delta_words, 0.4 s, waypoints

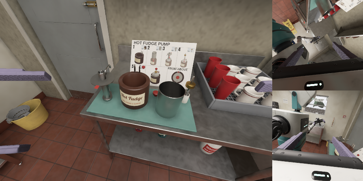R 273 144 105, -100 7 1, 0 -2 100, 128. L -200 159 131, 99 7 10, -6 -41 91, 128. Base. Camera 488, 0 66 75, 100 0 0

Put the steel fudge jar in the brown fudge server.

R left 1 down 2 away 4 tipaway 0 L left 1 down 1 away 3 tipaway 0 B580506586
